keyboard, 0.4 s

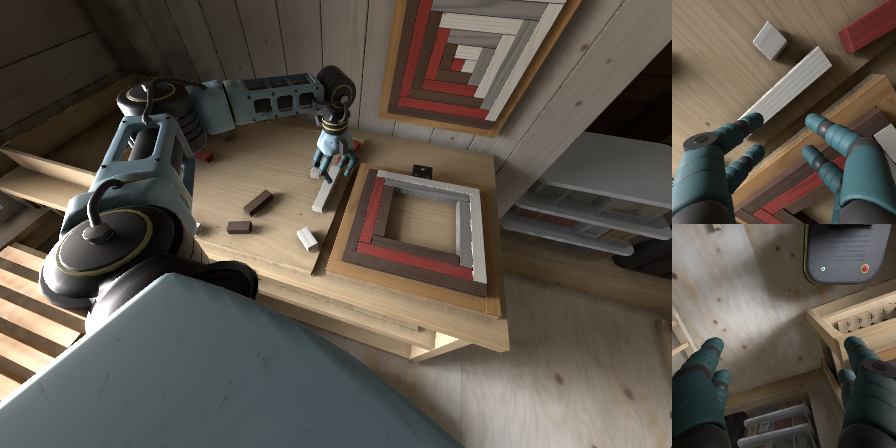R 435 343 -85, 0 100 0, -79 0 61, 112, tips 19 -66 131, 19 66 131, -19 66 131, -19 -66 131. L -3 458 496, 0 100 0, 87 0 49, 39, tips 18 28 131, 19 -27 131, -19 -28 131, -19 27 131. Base. Head 38 55. Camera 552, 0 82 57, 100 0 0

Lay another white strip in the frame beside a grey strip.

L> a7 w2 e14
